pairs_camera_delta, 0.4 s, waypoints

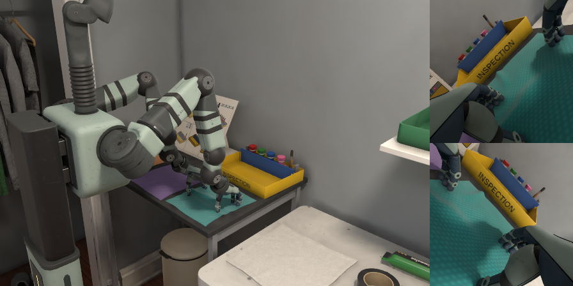R 39 221 1422, -6 88 46, 72 -28 63, 64, tips 13 1 104, 18 78 105, 3 77 105, -11 78 102. L -68 178 1532, 9 95 31, -75 27 -61, 63, tips 13 -2 105, 18 -78 106, 3 -78 105, -10 -80 102. Base. Camera 757, 0 -93 -38

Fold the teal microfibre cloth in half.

R: position x=+0 y=+1 z=+1 grip=-1 thumb thumb_x=+0 thumb_y=+1 thumb_z=+0 index index_x=+0 index_y=+0 index_z=+0 middle middle_x=+0 middle_y=+0 middle_z=+0 ring ring_x=+0 ring_y=+0 ring_z=+0 | L: position x=+0 y=+2 z=+1 rotation rx=-0.1 ry=+0.0 rz=+0.1 grip=+4 thumb thumb_x=+0 thumb_y=+3 thumb_z=+0 index index_x=+0 index_y=-2 index_z=+0 middle middle_x=+0 middle_y=-1 middle_z=+0 ring ring_x=+0 ring_y=-1 ring_z=+0 | base forward=+0 left=+0 turn_left=+0.0
